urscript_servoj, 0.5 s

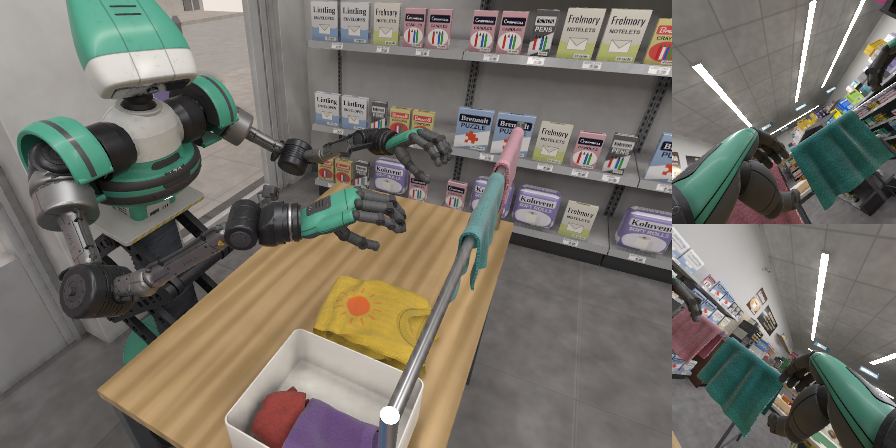R joints 65 28 -27 86 54 -32 -7, 749 -114 303, 69 40 -60, 52 30 80, 45, tips 15 17 124, 21 77 126, 4 77 125, -13 78 122, -27 79 109. L joints 55 32 -21 90 54 -21 -9, 744 178 287, 80 -36 -48, -44 19 -88, 45, tips 15 -17 124, 21 -76 126, 4 -77 125, -13 -77 122, -28 -79 109. Torso joints 171. Base. Camera 931 -619 666, -39 74 -55, 89 46 -2
servoj([1.1355, 0.4817, -0.4782, 1.4981, 0.9479, -0.5641, -0.1139]) # right
rq_move(135) # right
set_thumb([0.015, 0.017, 0.124]) # right
set_index([0.021, 0.077, 0.126]) # right
set_middle([0.004, 0.077, 0.125]) # right
set_ring([-0.013, 0.078, 0.122]) # right
set_little([-0.027, 0.079, 0.109]) # right
servoj([0.9516, 0.5582, -0.3686, 1.5744, 0.9388, -0.3646, -0.1489]) # left
rq_move(136) # left
set_thumb([0.015, -0.017, 0.124]) # left
set_index([0.021, -0.076, 0.126]) # left
set_middle([0.004, -0.077, 0.125]) # left
set_ring([-0.013, -0.077, 0.122]) # left
set_little([-0.028, -0.079, 0.109]) # left
set_torso([0.171])
set_base([0.000, 0.000, 0.0000])

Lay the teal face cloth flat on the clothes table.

servoj([1.0695, 0.1535, -0.3293, 1.3835, 0.3493, -0.3483, 0.0579]) # right
set_index([0.021, 0.077, 0.125]) # right
set_little([-0.027, 0.080, 0.109]) # right
servoj([1.0232, 0.2127, -0.2588, 1.3992, 0.5160, -0.3026, -0.1018]) # left
set_little([-0.027, -0.079, 0.109]) # left
set_base([0.000, 0.000, 0.0003])
